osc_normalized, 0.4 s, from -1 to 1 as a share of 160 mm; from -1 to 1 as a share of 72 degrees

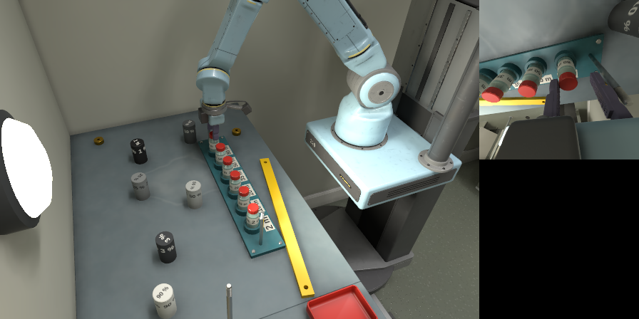R 475 -126 92, 1 -1 -100, 0 -100 1, 44. Camera 710 698 736, -27 -71 -65, -94 35 0

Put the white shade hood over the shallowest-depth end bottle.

[0.112, 0.223, 0.164, 0.001, 0.001, 0.032, -0.22]
